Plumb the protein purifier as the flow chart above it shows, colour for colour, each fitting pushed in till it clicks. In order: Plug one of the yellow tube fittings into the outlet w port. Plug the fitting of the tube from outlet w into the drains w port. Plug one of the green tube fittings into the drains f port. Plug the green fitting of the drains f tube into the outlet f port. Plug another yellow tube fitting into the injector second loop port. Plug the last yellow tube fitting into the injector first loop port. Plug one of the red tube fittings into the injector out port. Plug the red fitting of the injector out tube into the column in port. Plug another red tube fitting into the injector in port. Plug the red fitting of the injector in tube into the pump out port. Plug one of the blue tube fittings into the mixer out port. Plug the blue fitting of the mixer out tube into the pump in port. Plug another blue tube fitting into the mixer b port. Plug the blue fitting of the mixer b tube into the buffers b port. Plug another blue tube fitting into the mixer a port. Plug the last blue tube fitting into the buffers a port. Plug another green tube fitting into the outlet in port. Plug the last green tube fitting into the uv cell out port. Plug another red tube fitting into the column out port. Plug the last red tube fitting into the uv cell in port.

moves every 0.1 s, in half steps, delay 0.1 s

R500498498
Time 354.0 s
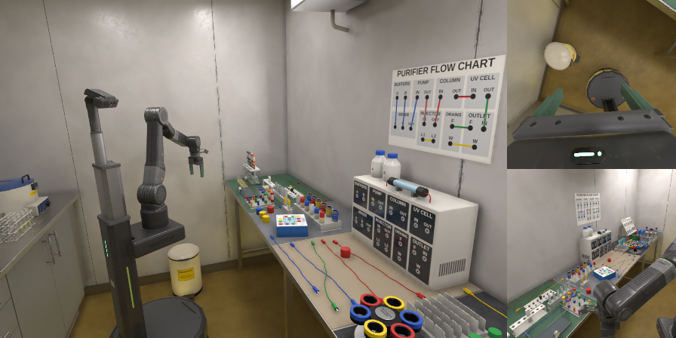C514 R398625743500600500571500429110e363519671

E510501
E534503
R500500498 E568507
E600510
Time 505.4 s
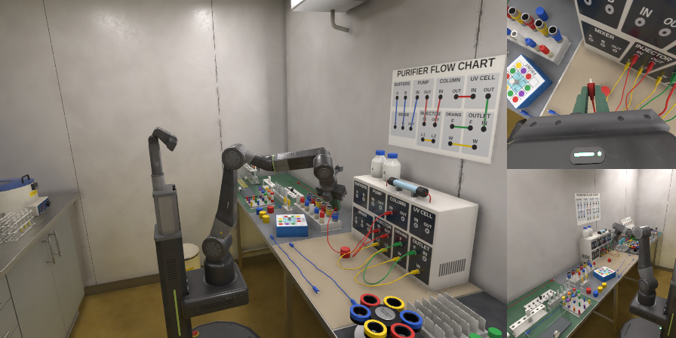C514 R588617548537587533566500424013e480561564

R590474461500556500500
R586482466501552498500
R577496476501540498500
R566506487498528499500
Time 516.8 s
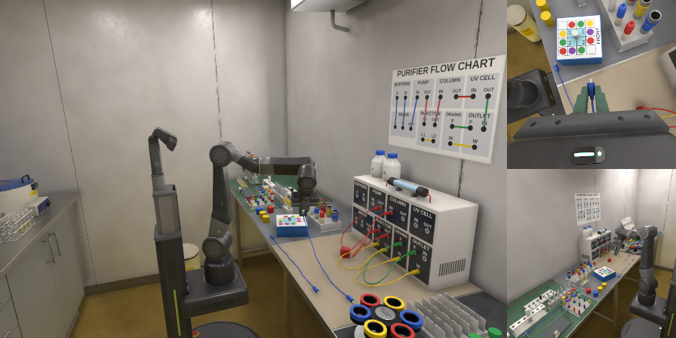C514 R552629563506587550599500488013e464558568

R548492476500558500500
R548494478498558499500
R546494477498558499500
R548494478499558498500
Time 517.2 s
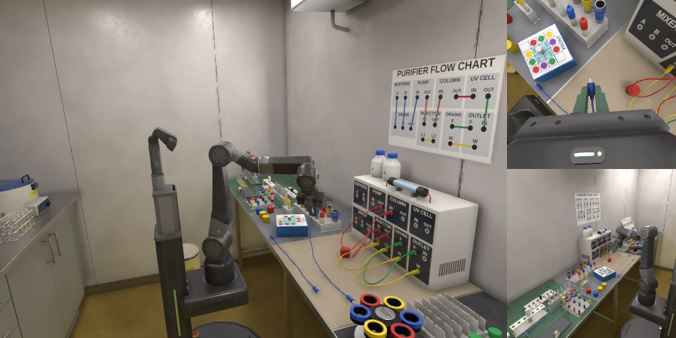C514 R562628558523587543587501452013e464557568

R553492480501558498500
R561492482500558500500
R577494486500556500500
R590496490498554499500
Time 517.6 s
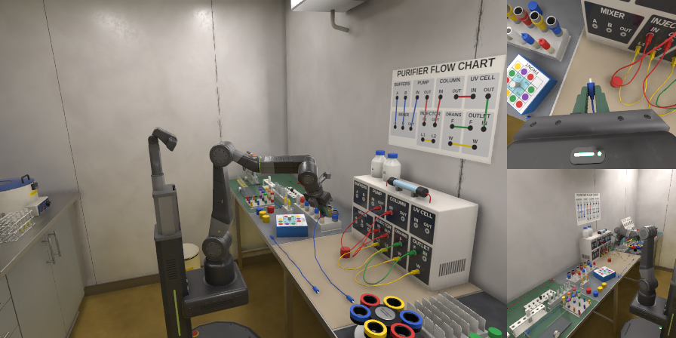C514 R577627554541587528555500417013e467558568

R598510498500548500500
R598528505501538498500
R587554510501526498500
R572572512500514500500
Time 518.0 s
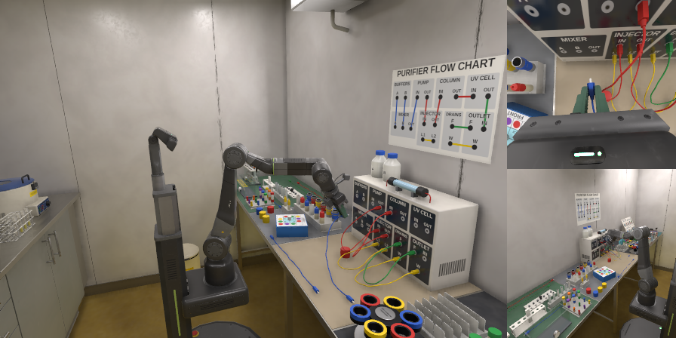C514 R595631554547587516531500405013e478560568

R561578513500506500500
R551572512
R538552513
R526530509
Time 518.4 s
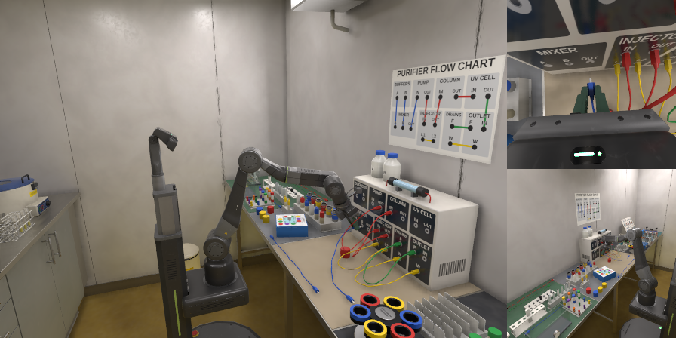C514 R609648557547587514527501404013e495566569

R515514504
R508504502
R501500502
hold
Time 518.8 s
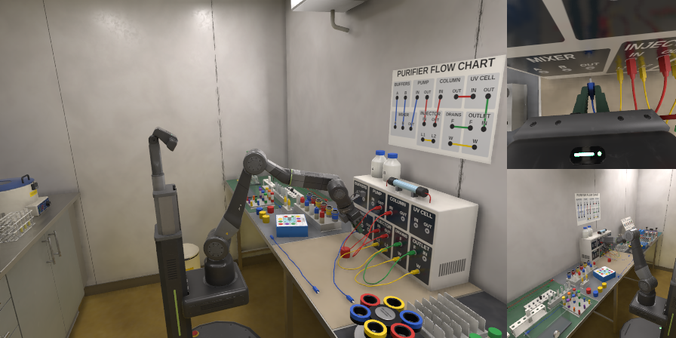C514 R612650558548587514527501404013e498568569

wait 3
R506498502498502499500
R514498502
R517498505
R515496504
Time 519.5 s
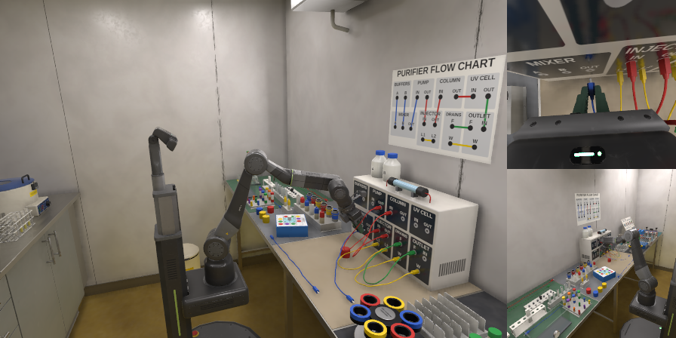C514 R613650558548587512526500403013e499568569

R515496504
R513498504
R512500503501500498500
R511498505
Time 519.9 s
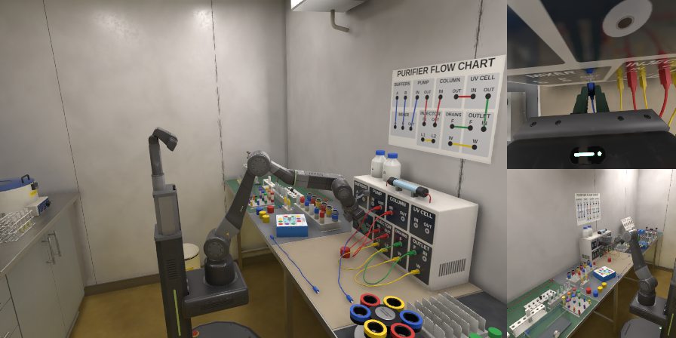C514 R617650559548587512526500403013e502570570

R515500506
R517500505501500496500
R521500506
R525500507500500494500
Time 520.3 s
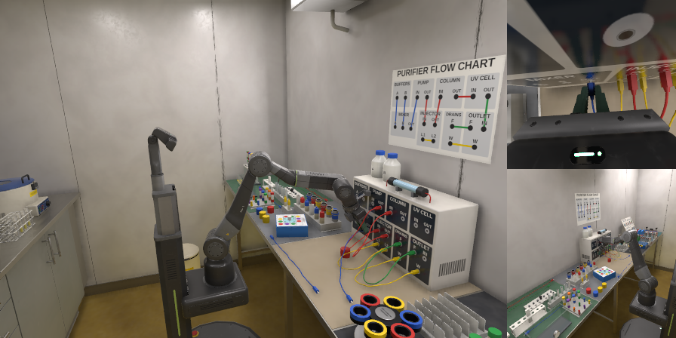C514 R618650559547587513526500403013e504571570

R527500508
R525502507502500492500
R527502508502500492500
hold
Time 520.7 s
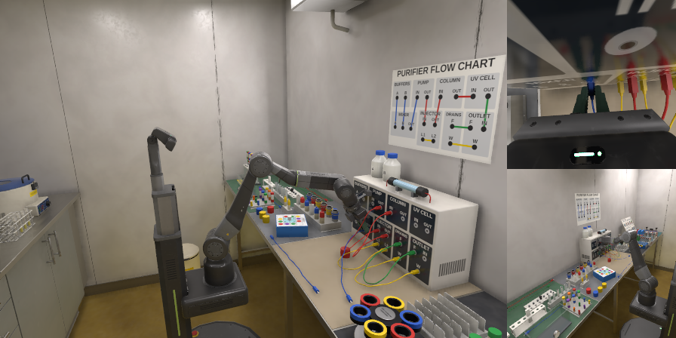C514 R619650559547587513526500403013e505572570

hold
R512502503
R500502500500500492510
R496500501
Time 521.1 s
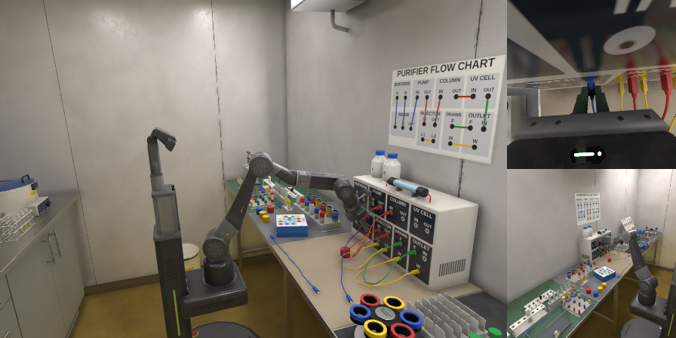C514 R619650559548587513526500403013e505571570

R498500501
hold
hold
hold
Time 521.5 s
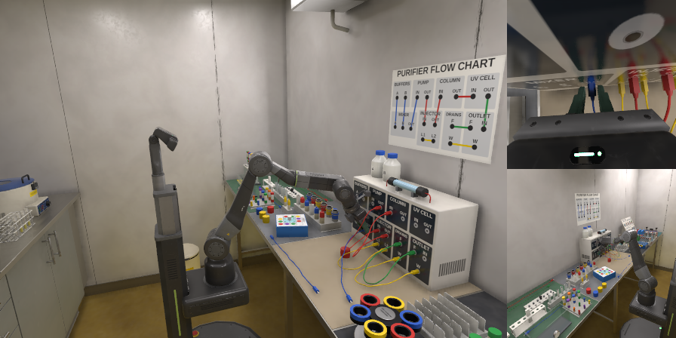C514 R619650559550586513526499403023e503570570

hold
hold
hold
R490488499
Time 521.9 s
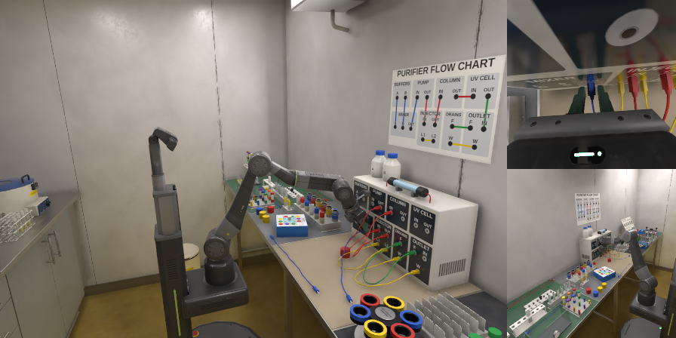C514 R619650559550586513526499403023e503570570

R482476497
R467456493
R453442489500500500503
R438422485
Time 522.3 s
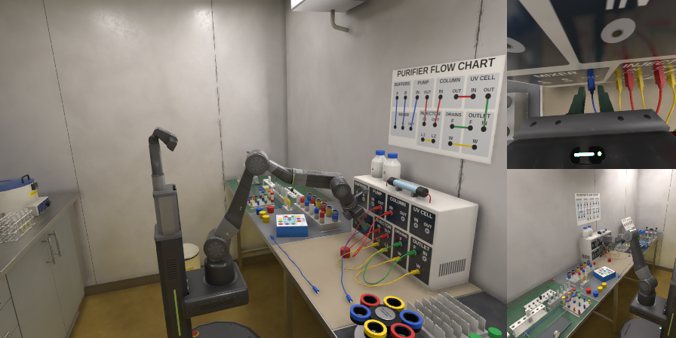C514 R615646558550586513526499403023e499568570

R428414482
R425416477499504502500
R429424470499510502500
R441446457500520500500
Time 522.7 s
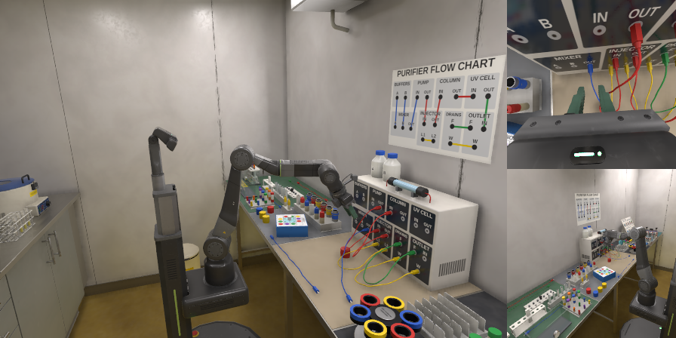C514 R601628554550586512525499403026e483562569

R452468441500532500500
R463490425499544502500
R470504415499552502500
R475514410500556500500
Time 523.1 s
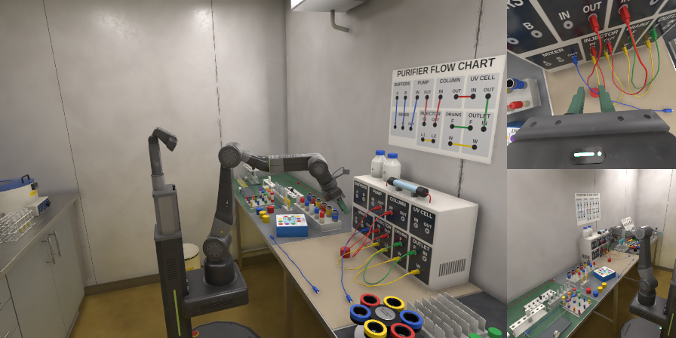C514 R591621542551586501502499400026e473559568

R475514410500558500500
R475514410499558502500
R476514408499558502500
R476514408500558500500
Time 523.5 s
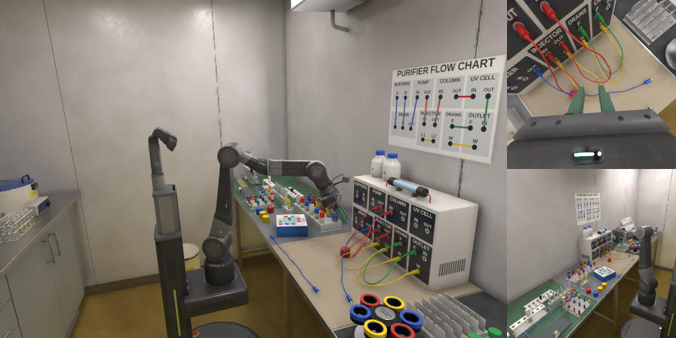C514 R586624522547586480461500408026e473559567

R475514410500558500500
R475514410500558500500
R475514410500558500500
R475514410500558500500
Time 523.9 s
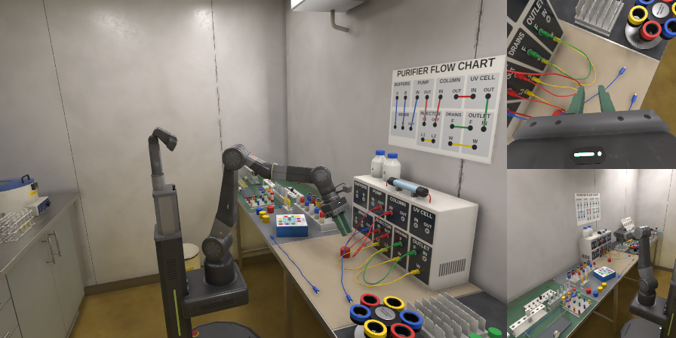C514 R580627499532587461422500437026e482562561

R475514410500556500500
R477516413498554501500
R477522419498552501500
R481536434500542500500
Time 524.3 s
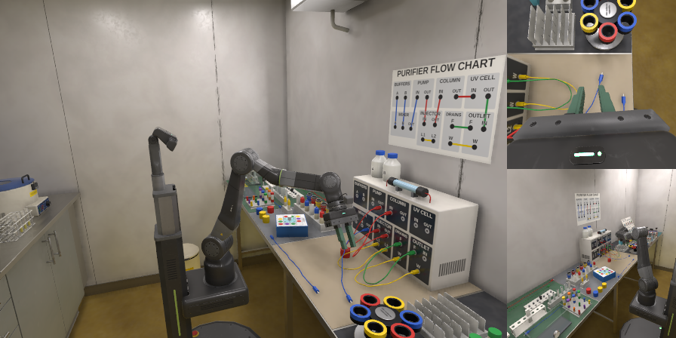C514 R576631480513587452404500474026e492566554

R486552453500530500500
R490570475500518500500
R494580490498508499500
R496572499
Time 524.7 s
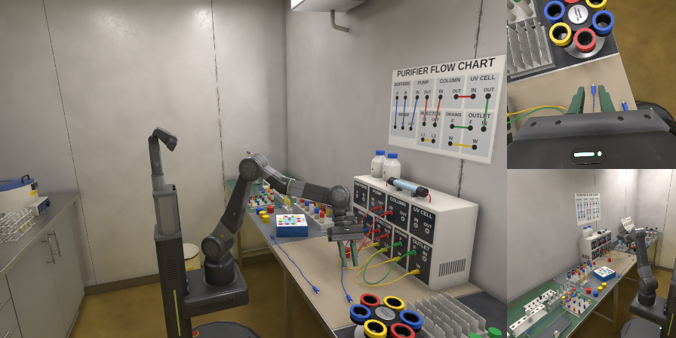C514 R574644471503587451400500493026e499571549

R498558501
R498536501
R498518501
hold
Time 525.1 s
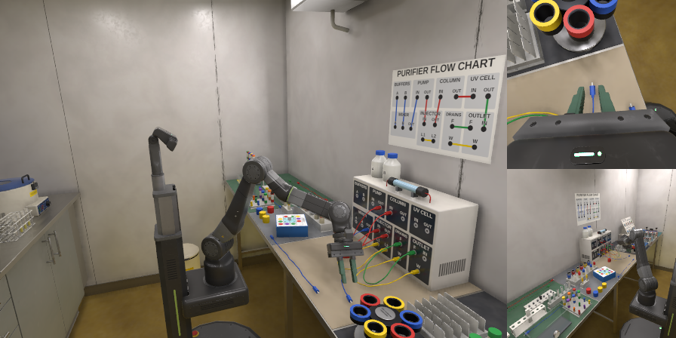C514 R574655471503586450400500494026e501572548

hold
R499498502
hold
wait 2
R498510501500502500500
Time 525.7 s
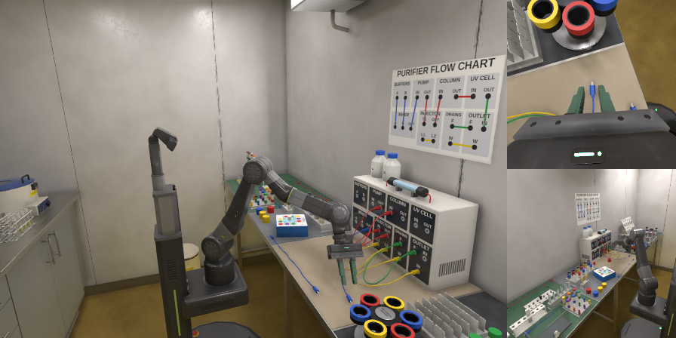C514 R574656471503587450400500494026e501572548

R498526499500504500500
R498540499500504500500
R498546499500504500500
R498544499
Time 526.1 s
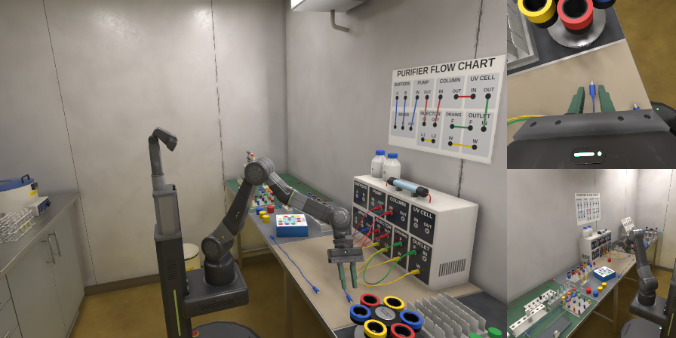C514 R574661470502587450400500496026e503573547

R498534499501502498500
R498520501
R498510501
hold
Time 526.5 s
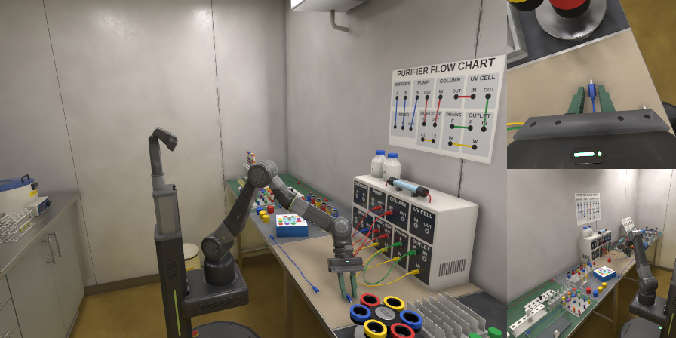C514 R574669470502587450400500497026e506576545

hold
R498498501500500500474
hold
hold
hold
